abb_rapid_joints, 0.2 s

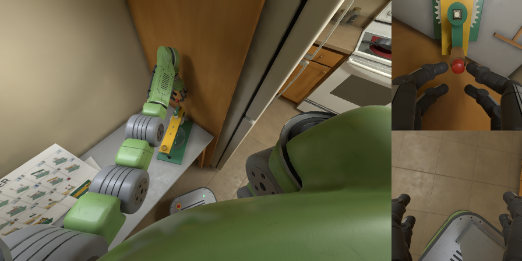R joints 0 -13 -12 19 133 26 83, -172 -260 566, -40 -25 -88, -64 76 8, 126, tips 18 -74 147, 18 74 147, -18 74 147, -18 -74 147. L joints -29 49 26 32 138 122 45, 639 -113 1104, 12 -8 -99, 52 85 -1, 24, tips 19 20 146, 18 -20 146, -18 -20 147, -18 20 146. Torso joints 831. Base. Head -20 60. Camera 95 -24 1661, 47 -17 -87, -34 -94 0
T_ROB_R: MoveAbsJ [0.0,-13.5,-12.4,19.2,133.4,26.3,82.8], vmax, fine, tool0;
T_ROB_R: g_MoveTo 126.1;
T_ROB_R: Set_thumb [18.4,-73.9,146.7];
T_ROB_R: Set_index [18.4,73.7,146.7];
T_ROB_R: Set_middle [-18.4,73.7,146.7];
T_ROB_R: Set_ring [-18.4,-73.7,146.7];
T_ROB_L: MoveAbsJ [-28.8,49.3,25.6,32.4,138.4,122.4,45.3], vmax, fine, tool0;
T_ROB_L: g_MoveTo 24.2;
T_ROB_L: Set_thumb [18.7,20.2,146.2];
T_ROB_L: Set_index [18.4,-20.0,146.5];
T_ROB_L: Set_middle [-18.4,-20.0,146.6];
T_ROB_L: Set_ring [-18.4,20.0,146.2];
Set_torso [830.7];
Set_base [0.0,0.0,0.0];
Set_head [-20.0,60.1];

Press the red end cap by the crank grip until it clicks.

T_ROB_R: Set_index [18.4,73.6,146.7];
T_ROB_R: Set_middle [-18.4,73.6,146.7];
T_ROB_R: Set_ring [-18.4,-73.6,146.7];
T_ROB_L: MoveAbsJ [-28.8,49.2,25.7,32.4,138.4,122.4,45.2], vmax, fine, tool0;
T_ROB_L: g_MoveTo 15.9;
T_ROB_L: Set_thumb [18.7,16.2,146.2];
T_ROB_L: Set_index [18.4,-14.9,146.5];
T_ROB_L: Set_middle [-18.4,-15.0,146.6];
T_ROB_L: Set_ring [-18.4,16.0,146.2];
